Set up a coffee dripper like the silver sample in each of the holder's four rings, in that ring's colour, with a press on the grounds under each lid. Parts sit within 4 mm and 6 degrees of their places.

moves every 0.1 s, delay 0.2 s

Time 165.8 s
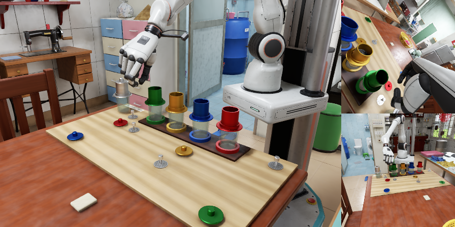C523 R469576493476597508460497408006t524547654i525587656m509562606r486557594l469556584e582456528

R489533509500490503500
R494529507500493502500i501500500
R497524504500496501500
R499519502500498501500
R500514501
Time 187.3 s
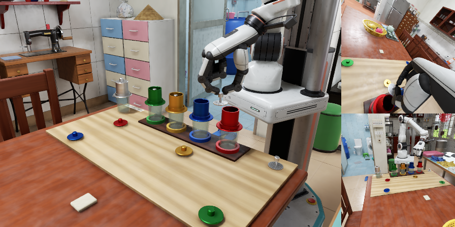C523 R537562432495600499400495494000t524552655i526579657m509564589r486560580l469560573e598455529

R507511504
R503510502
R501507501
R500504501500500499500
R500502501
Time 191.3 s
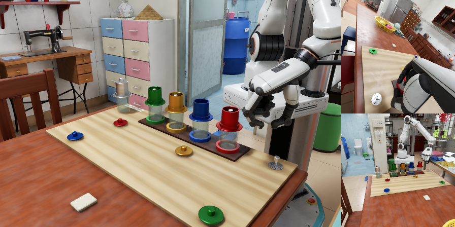C523 R567585416495600500400495495007t524546655i525587656m509562606r486558594l469556585e599458507

R508522495
R504517497
R502512499
R500508500
R500505501
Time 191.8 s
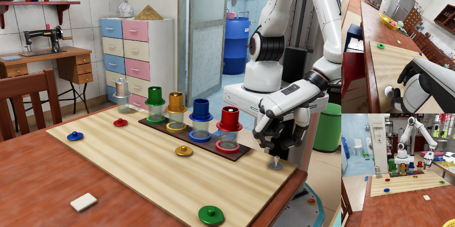C523 R573597412496600500400496494007t524546655i525587656m509562606r486558594l469556585e602462494

R500503501
hold
R499500501
hold
hold
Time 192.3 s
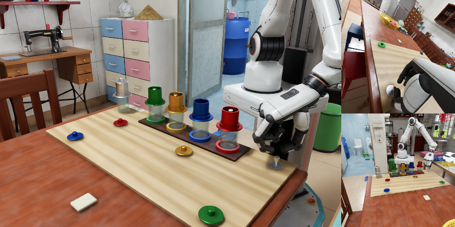C523 R573599412496600500400496494007t524546655i525587656m509562606r486558594l469556585e602463492

hold
R500503500501500500500
R500507500502500500500
R500508500
R500506501t500504500i500498500
R500503501t500506500i500495500
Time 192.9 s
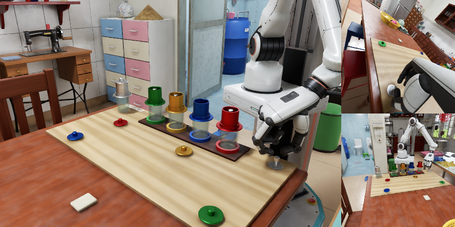C523 R573602412496600502400496494007t524546655i525587656m509562606r486558594l469556585e602464491

R500502501
Rt500504500i500495500
R499500501t500503500i501495500
Ri501495500
Rt500499500i500498500
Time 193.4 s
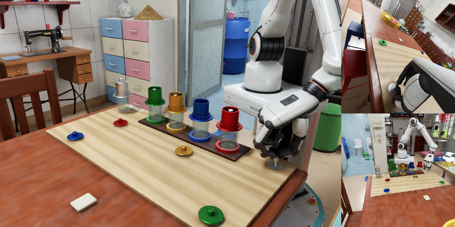C523 R573603412496600502400496494000t524552655i526582657m509562605r486558594l469556585e602464489

R500499501t500501498i500498498m500500499l501500499
R500495501t501504497i501497497m500500496r500500496l501500497
R500488501t501506497i501495497m500499495l501501496
R500478501m500500495r500500496
R499469501m500500495r500500496l501501496
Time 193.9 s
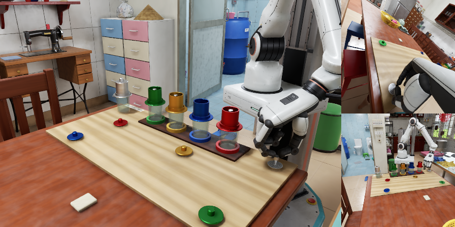C523 R573602412496600502400496494000t524552654i526580656m509562603r486557592l470556583e602464490

R498460503m500500496r500500496
R496453504m500500496r500500496l501501497
R494451506m500500496r499501496l500501497
R491455508500500500500
R488465511m500500496r499501496l500501497
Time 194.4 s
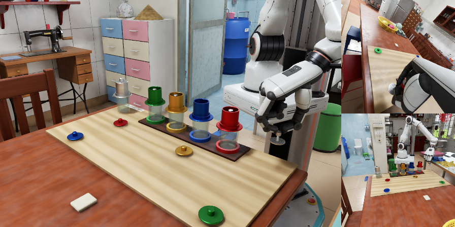C523 R572581413496600501400496494000t524552655i526580657m509562596r486557586l470557578e601459502

R484475513m500500496r500501496l500501497
R479485517
R474492522m500502498r500502498l500501498
R468495527
R463494531
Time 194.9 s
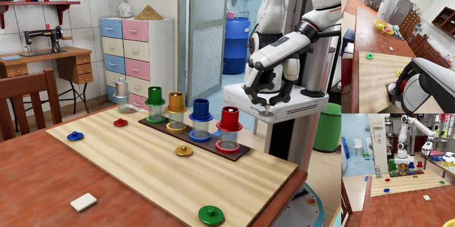C523 R563567420497600501400497494000t524552655i526580657m509562590r486559580l469559573e599455518

R460494533m500500499r499502499
R460494534499501501500
R461494533
R461494533
R466495529
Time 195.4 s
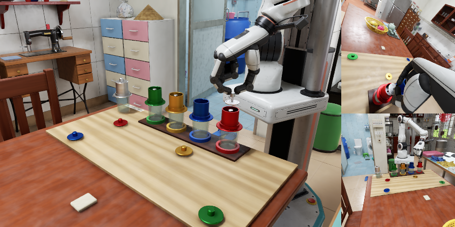C523 R543564437498600500400498494000t524552655i526580657m509564589r485561579l469560572e599455533

R471497524
R478500519
R483503515
R489506509
R494508505
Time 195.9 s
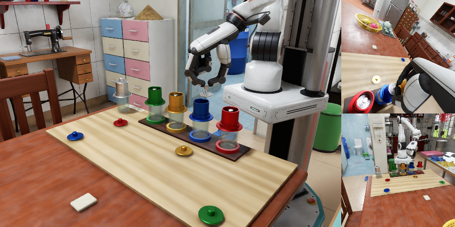C523 R527563450498600500400498494000t524552655i526580657m509564589r485561579l469560572e604456541

R497507502
R499504501500500501500
hold
R500500501500500501500
hold
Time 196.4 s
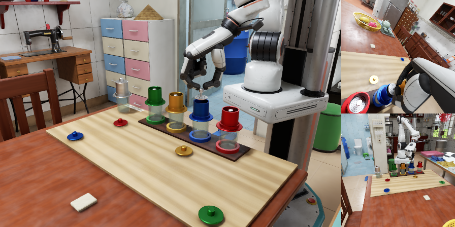C523 R524566452497600500400497494000t524552655i526580657m509564589r485561579l469560572e604455540

R500500500
hold
hold
R501502501
R501505501
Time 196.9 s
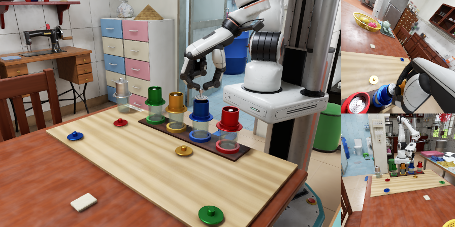C523 R524566452496600500400496494000t524552655i526580657m509564589r485561579l469560572e604455540

R501510501
R500514501
R500515500
R500514500t501505498i501496498
R500510501t500502499i500499499
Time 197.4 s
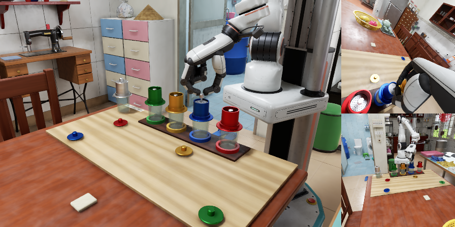C523 R525572452496600500400496494000t524552655i526580657m509564589r485561579l469560572e603455537

Rt500499500i500501500
R500501501t500498500
R500500501t500497500i500502500
Ri499503500m500499505r500499502l500499502
Rt500499500m500498510r500497509l501497507
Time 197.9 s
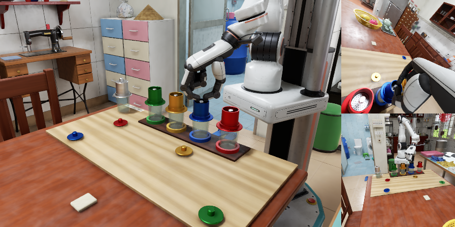C523 R525575452496600500400496494000t524551654i526581657m509564589r485561579l469560572e601455535

R500498500i500502500m500497511r500498506l501498505
R499493500i500501500m499499509r501496506l501498507
R498488498t500498500i500502500m499501507r501497505l500500504
R492490489502500500500t500495500i499505500m500500503l500500502
R486496479504500500500m500501503r500500503l500500502
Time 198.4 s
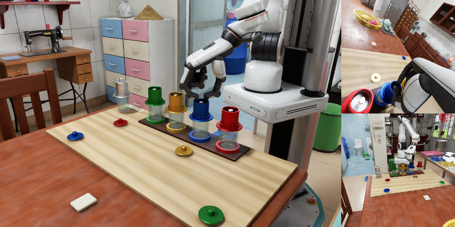C523 R524574452496600500400496494002t524549655i526584657m509561601r486557587l469557580e602455535

R480507470507500501500r499501502l501500502
R477515465509500502500
R479527466510499502500r500501502l501499502
R483536473510499503500m500500501r500501502
R489539482509500503500
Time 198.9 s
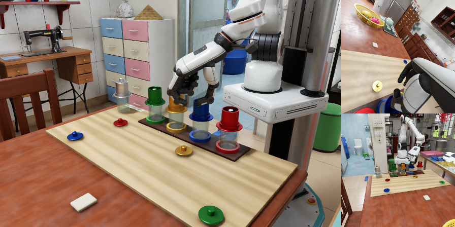C523 R515576438495599512400496494010t524544654i525589657m509562605r486556592l470557583e593456518

R494537489507500503500
R497532494505499502500
R498525497504499502500
R499519499
R501514500500500501500
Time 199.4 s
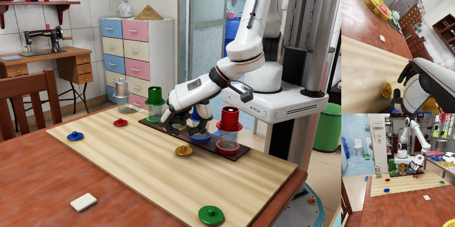C523 R510596431492596528400494492010t524544655i525589657m509562605r486557594l470556584e581465492

R501508501
R501505501
R500502501
hold
hold
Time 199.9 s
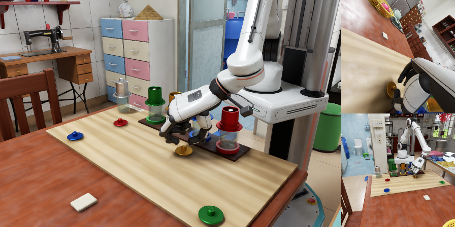C523 R510602431491595529401493492010t524544655i525589657m509562605r486557594l470556584e579468487

R501503501501500499500
R501508500t500503500i500497500
R500511500t500505500i500495500
R500512501i501495500
R500508502t500503500i501494500
R501504502t500502500i501494500
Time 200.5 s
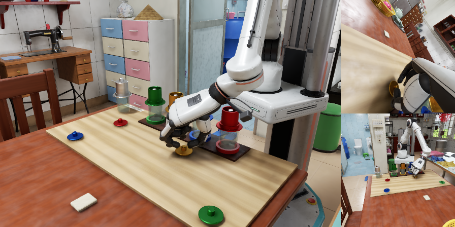C523 R510605431492595530400494492007t524547655i525587657m509562605r486557594l470556584e578470484

Rt500497500
Ri500495500
Rt501501499i500498499m500500499r500500499
Rt501508498i501495497m500500496r500500496l500500497
R501501502t502513496i502491495m500499495l501500496
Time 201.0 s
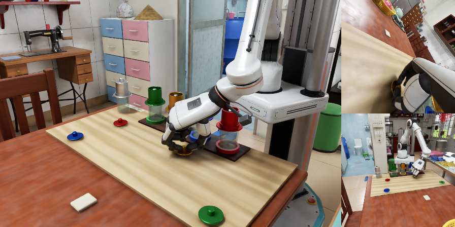C523 R510607431492595530400494492002t524547654i526580656m509562605r486557594l470556584e578470483

R500496501t502512496i502490495m500500495r500500496l501501496
R500489502t501512495i502488494m500500495r500500496l501501496
R500477502t501513495i502487494m500500495r500500496
R500466503500501500500t501511496i502489495m500500496r500501496l500501497
R500456505500502500500t501510496i502490495m500500496r500501496l500501497
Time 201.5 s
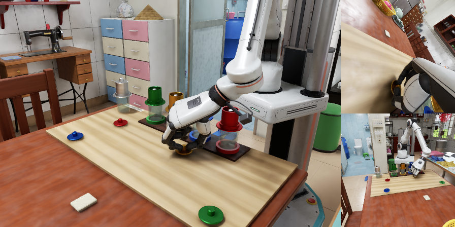C523 R510606431492595530400494492000t525549654i526580656m509562599r486557589l470557580e578470484

R499451508500503500500t501508496i502491495m500500496r500501496l500501497
R499452513t501509495i502490494m500500496r500501496l500501497
R498460518501502500500t501511495i502489494m500501497l500501497
R497470525501503500500t501512494i502488493m500501497r499502498
R495478531t501513494m500502498r499502498
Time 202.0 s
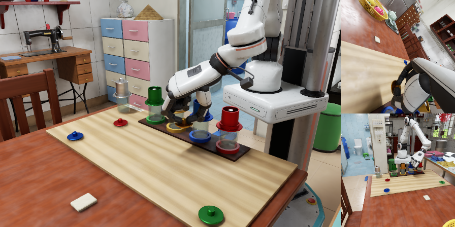C523 R510583434492595529400494495000t525549655i527580657m509561592r486558582l469558575e584462498

R494483539500502500500
R494484546500503500500i501487493r500502499
R495485545
R495487540501502500500
R495492533501502500500
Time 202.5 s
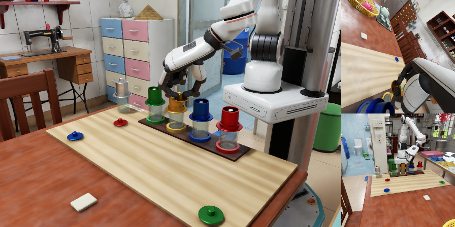C523 R507571452494595529400494499001t525549655i527580657m509564589r486560580l469559573e590456515

R496497526
R498502518501501501500
R499505511
R499506505
R499505502t501509496i502491495m500501499r499501499l500501499
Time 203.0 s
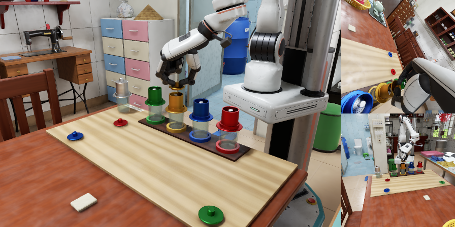C523 R506568468494595529400494502001t525549655i526580657m509564589r486561580l469559573e596455526

R500503501t500506498i501494497
hold
hold
R500502499499500498500
R500504498499500497500t500504498i501495497
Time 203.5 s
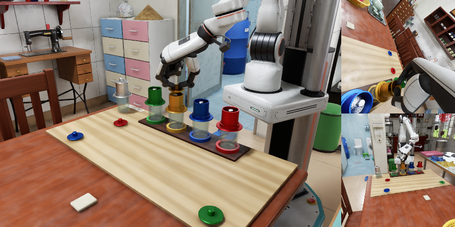C523 R505570469494595530400493502002t524549655i526580657m509565588r485562579l468560572e595455525

R500507499499500498500t500501499i500498499
R500508500499500499500t500499500i500501500
R500506501t500499500i500502500
R500503501t500498500i500503500
Rt500497500i499503500m500500501r500500501l500500501
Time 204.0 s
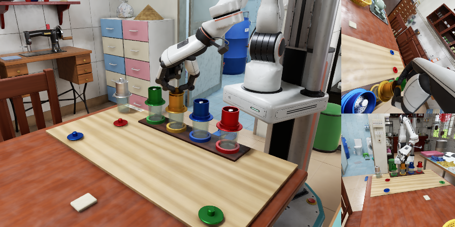C523 R505573469497596529400496502002t524549655i526580657m509565588r485562579l468560572e594455523

R500500501t500495500i499506500m500498507r500497506l501498505
Rt500498500m500499508r500498505l501496507
Rm500499508r500497508l501498505
R500498501m500500509r500500505l501498506
R500491501m500499507r500501505l501499506
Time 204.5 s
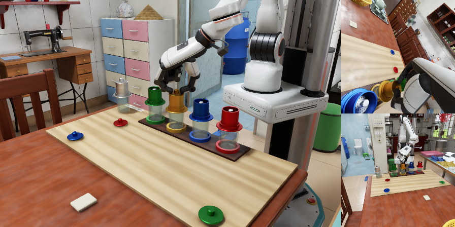C523 R505574469497596529400496502009t524544655i525587657m509563594r485559584l469558576e594455523

R499484501t500499500i500501500m500498506r500500503l501498504
R493481503m499500503r500500503l501500502
R485483505m499500502r500499502l501500501
R472493509i500500499r500499502l501500501
R460504512501500501500m500500501
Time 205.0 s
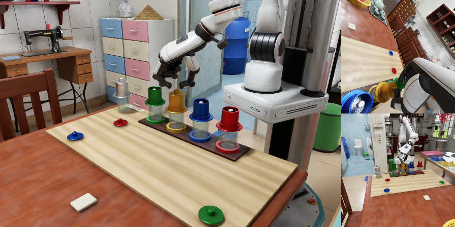C523 R505569469497596528400496502009t524545655i525589657m509561604r486559590l469555583e595455525

R454511513r500499502
R451512514
R451513515500500502500
R451513515500500503500
R453513514
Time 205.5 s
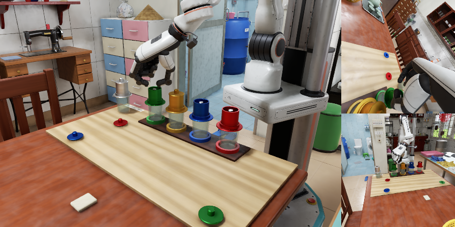C523 R483570475498596529400497502010t524544655i525589656m509562605r486557594l470555584e586456519

R456515513500500503500
R464523510
R474532507
R485536505500499503500
R492536503
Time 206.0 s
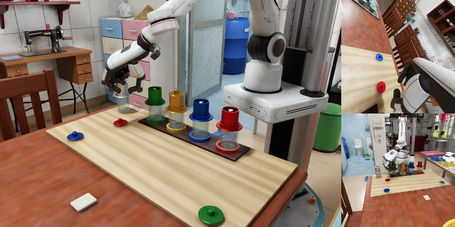C523 R458580482497595530400496503010t524544655i525589656m509562605r486557594l470555584e569462512

R497531501
R499525500500500502500
R500519500
R500513500
R501508501
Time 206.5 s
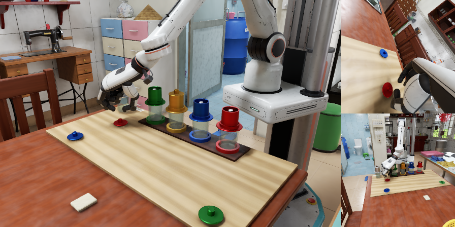C523 R453598484495595530400494502010t524544655i525589656m509562605r486557594l470555584e558468507

R501505501
hold
R501500500
hold
hold
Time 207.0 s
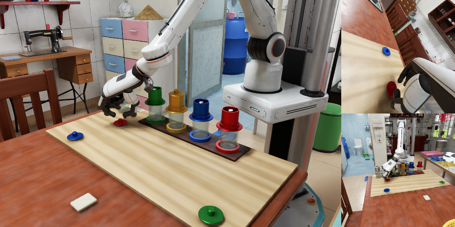C523 R453602484495595530400494502010t524544655i525589656m509562605r486557594l470555584e555470505

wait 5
R501503500
R501508500501500499500t500503500i500497500
R500511500t500505500i500495500
R500511500
R500507500t500504500i500495500
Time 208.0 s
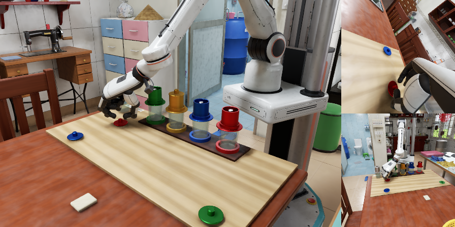C523 R453604483495595530400494502010t524544655i525589656m509562605r486557594l470555584e554470504

R501503501i500495500
R501501501t501498500i501495500
Rt501497500i501495500
Rt501501499i501498499
Rt501507497i501495497m500500497r500500497l500501497
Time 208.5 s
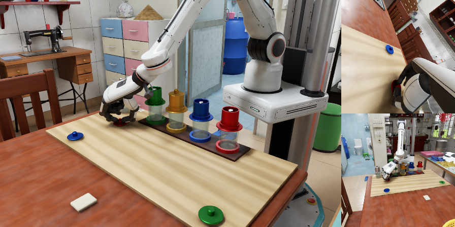C523 R453607483495595531400494502001t524549655i525583657m509561605r486557594l470555584e553472503

R501500501t501513495i501492495m500500495r500500496l501500496
R501495501t501512495i501491495r500500496l501501496
R501487501t501511496i501491496m500500495r500500496l501501496
R502475500t501507498i501495498m500500496r500500496l501501496
R503465499t501506498i501496498m500500496r500501496
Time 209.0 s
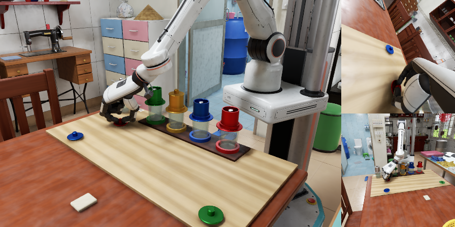C523 R453607483495595531400494502000t524549654i526581656m509562601r486557590l470556581e553472503

R506457498i501495498m500500496r500501496l500501497
R509450496t501507497i501494497m500500496r500501496l500501497
R515451494t501508496i501492496m500500496r500501496l500501497
R520456491t501510496i501491496m500500496r500501496l500501497
R526465487t501511495i502490495m500501497r499501497
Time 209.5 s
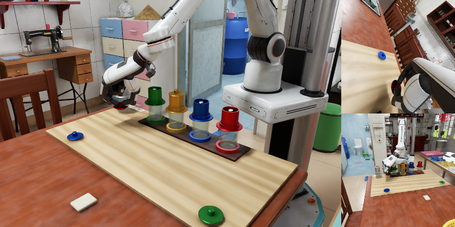C523 R455587482495595531400494502000t524550654i526581656m509562594r486558584l470557575e564464509

R531474484t501512494i502489494m500502497r499502498l500501499
R537483481
R543490479t501513494i502487493r500502499
R547495476
R549497475499500499500
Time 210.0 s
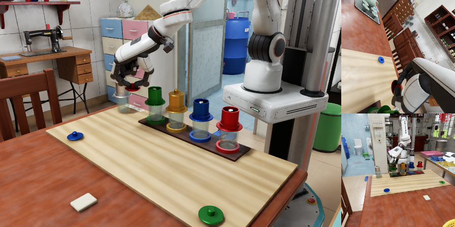C523 R470570474494595531400493502001t524550654i526581657m509564589r486560580l469559573e579458514

R549497475
R549497475
R549497474
R549498474
R549497475
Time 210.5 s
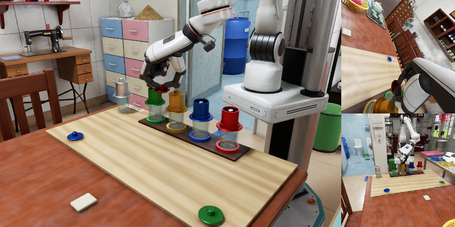C523 R496568460493595530400492502001t524550654i526581657m509564589r486561580l469559572e589456517

R549497475
R548498475
R548498474
R544499477
R538501481
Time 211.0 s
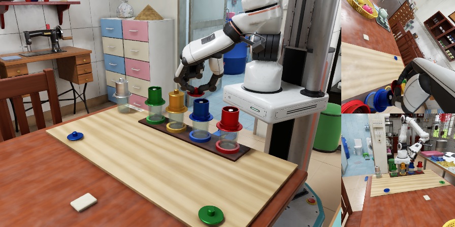C523 R520566447493595530400492502001t524550654i526581657m509564589r486561580l469559572e593456516

R530503485
R523504489
R516505492
R510507495
R505506498
